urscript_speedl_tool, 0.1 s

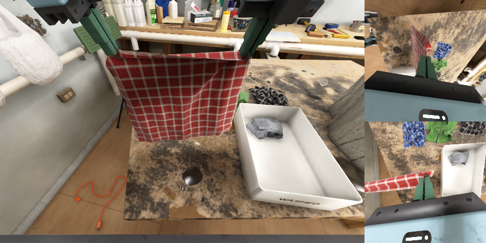R 132 102 294, -3 93 37, 100 1 6, 2. L -144 98 294, 12 95 30, 11 -31 94, 2. Base. Head 0 47. Camera 483, 0 73 68, 100 0 0

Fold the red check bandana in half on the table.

speedl(in_tool([0.000, 0.000, 0.000, 0.00, 0.00, 0.00]), a=5) # right
rq_move(255) # right
speedl(in_tool([-0.025, 0.003, 0.003, -0.08, 0.07, -0.25]), a=5) # left
rq_move(251) # left
set_base([0.000, 0.000, 0.00])
set_head([0.00, 0.00])
